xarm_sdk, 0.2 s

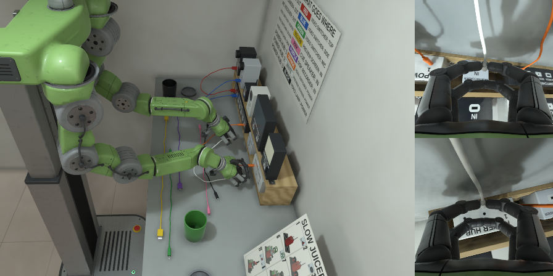R 650 -13 34, 80 12 -59, 0 98 21, 6, tips 18 -12 130, 18 10 130, -18 5 129, -18 -6 129. L 609 171 81, 62 13 -77, -21 98 0, 6, tips 18 12 130, 18 -10 130, -18 -5 129, -18 6 129. Base. Camera 317 -893 1070, 12 73 -68, 99 -8 9
right.set_servo_cartesian([649.6, -12.6, 34.4, 160.6, 51.2, 164.4])
right.set_gripper_position(41)
right.move_thumb(17.7, -11.9, 130.5)
right.move_index(18.4, 10.2, 130.5)
right.move_middle(-18.4, 4.6, 129.5)
right.move_ring(-18.4, -5.9, 129.1)
left.set_servo_cartesian([608.6, 170.5, 80.8, 179.9, 39.7, -168.2])
left.set_gripper_position(42)
left.move_thumb(17.9, 12.1, 130.4)
left.move_index(18.4, -10.1, 130.0)
left.move_middle(-18.4, -4.9, 128.8)
left.move_ring(-18.4, 5.7, 129.2)
base.move(0.0, 0.0, 0.0)

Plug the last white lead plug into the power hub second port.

right.set_servo_cartesian([650.0, -12.7, 34.5, 160.6, 51.2, 164.4])
right.set_gripper_position(0)
right.move_thumb(18.0, -4.7, 126.7)
right.move_index(20.4, -1.6, 122.5)
right.move_middle(-18.4, -5.3, 123.2)
right.move_ring(-18.4, 3.4, 122.9)
left.set_servo_cartesian([608.8, 170.5, 80.6, 179.9, 39.7, -168.2])
left.set_gripper_position(0)
left.move_thumb(18.9, 5.7, 126.5)
left.move_index(19.4, 1.6, 122.2)
left.move_middle(-18.4, 4.0, 123.6)
left.move_ring(-18.4, -3.7, 123.0)
base.move(0.2, 0.0, 0.0)
